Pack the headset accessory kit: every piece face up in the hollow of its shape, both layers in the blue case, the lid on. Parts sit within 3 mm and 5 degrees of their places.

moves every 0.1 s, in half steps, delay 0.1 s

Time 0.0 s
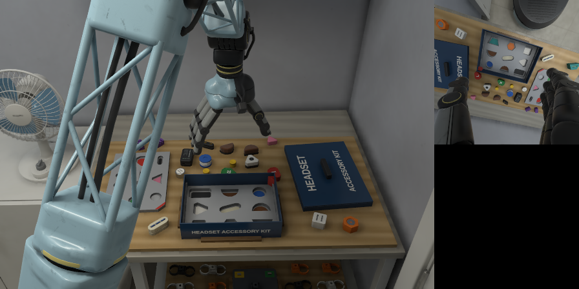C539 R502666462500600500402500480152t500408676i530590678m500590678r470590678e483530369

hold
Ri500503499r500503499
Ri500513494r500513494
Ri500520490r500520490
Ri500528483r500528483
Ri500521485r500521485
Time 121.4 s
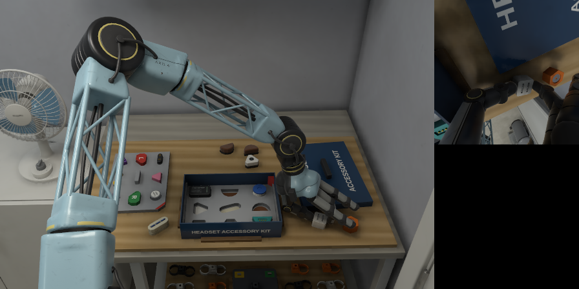C539 R554730449528596490590471467031t500508663i530626656m500562678r470623659e441598440

Rm500488500
Rt500503500m500488500
Rm500488500
Rt500504498m500488500
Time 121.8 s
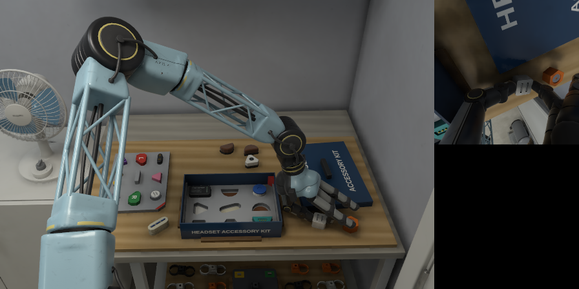C539 R554730449528596490590471467030t500507665i530626656m500561678r470623659e441598440

hold
hold
R497478499
R496454500500494500500
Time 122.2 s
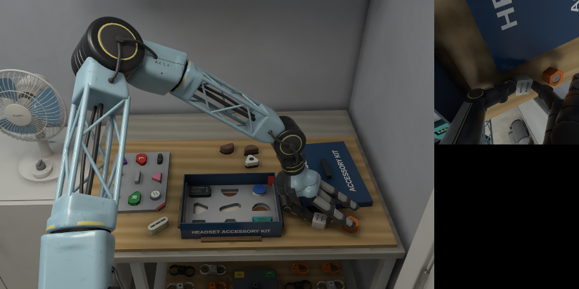C539 R554730449527596490590471467030t500507666i530626656m500561678r470623659e441598440

R482442498501474502500
R468444495500452506500
R459450494501440508500e516398428
R455458493501432508500e524402423
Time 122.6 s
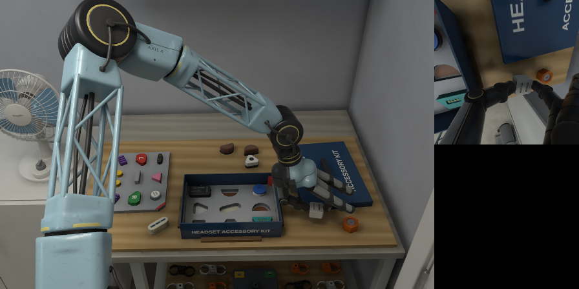C539 R550719449527596497596473489030t500507666i530626656m500560678r470623659e440585432

R451468495499428509500e536408418
R450470493497422510500e544414413
R446470492497416510500e546422412
R440474493496410508500e543432416
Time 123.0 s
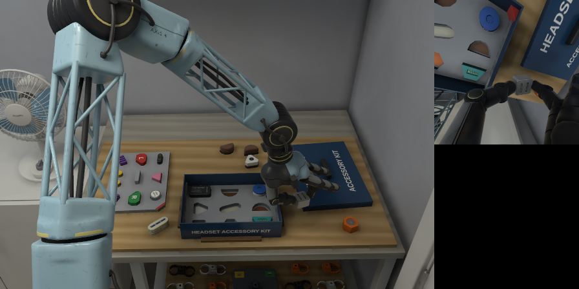C539 R539712448519598508589479540030t500507666i530626656m500560678r470623659e447566415

R438480493496406506500e542446423
R440488495495404504500
R440496495497404503500
R440502495499406503500
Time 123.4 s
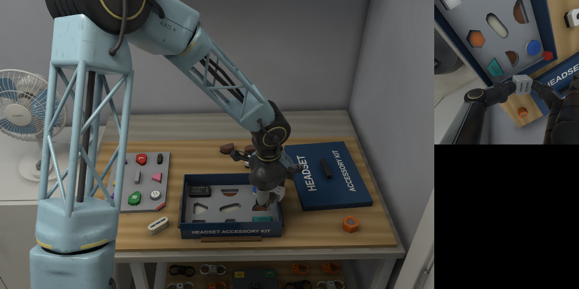C539 R526709447508599514544483588030t500507666i530626656m500560678r470623659e455554399

R440506493499408503500
R440508495501410502500
R440510495505410502500e536490470
R442510494506410504500
